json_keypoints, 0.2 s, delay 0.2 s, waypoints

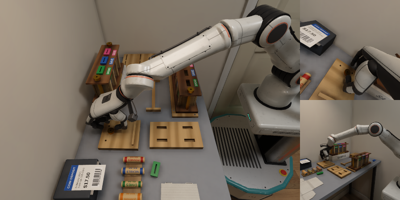R 828 285 40, 3 0 -100, 100 6 3, 25, tips 23 34 155, 24 99 156, 9 62 105, -14 57 94, -30 55 85. Base. Camera 609 644 620, 9 -67 -73, -99 -10 -3
{"arm": {"points": [823.9, 284.7, 160.0, 805.4, 283.7, 39.3, 850.7, 286.5, 40.8], "thumb": [23.3, 33.9, 154.7], "index": [23.7, 99.5, 156.2], "middle": [8.7, 61.7, 105.2], "ring": [-14.2, 57.1, 93.6], "little": [-29.9, 55.2, 84.6]}, "base": [0.0, 0.0, 0.000]}

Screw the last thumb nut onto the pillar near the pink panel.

{"arm": {"points": [824.5, 284.4, 153.9, 809.7, 283.6, 33.3, 847.6, 286.0, 34.6], "thumb": [24.3, 39.9, 154.7], "index": [23.7, 94.4, 156.2], "middle": [8.8, 61.4, 104.7], "ring": [-14.3, 57.1, 93.8], "little": [-29.9, 56.0, 83.9]}, "base": [-0.6, 0.0, 0.000]}
